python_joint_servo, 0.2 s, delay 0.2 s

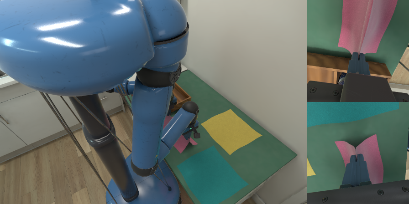R joints -22 -23 119 0 -96 -67, 278 -139 93, 0 0 -100, -100 2 0, 2. L joints -37 -16 114 0 -98 -54, 283 61 92, 0 0 -100, -100 2 0, 2. Torso joints 774. Base. Camera -97 -540 920, 30 63 -71, 87 -49 -7
right.servo_j([-0.376, -0.402, 2.078, -0.005, -1.675, -1.170])
right.gripper.move(0.002)
left.servo_j([-0.654, -0.282, 1.988, -0.003, -1.704, -0.939])
left.gripper.move(0.002)
torso.move(0.774)
base.move(0.000, 0.000, 0.000)

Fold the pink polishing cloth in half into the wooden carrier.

right.servo_j([-0.372, -0.392, 2.174, -0.005, -1.783, -1.175])
right.gripper.move(0.001)
left.servo_j([-0.651, -0.270, 2.082, -0.003, -1.811, -0.942])
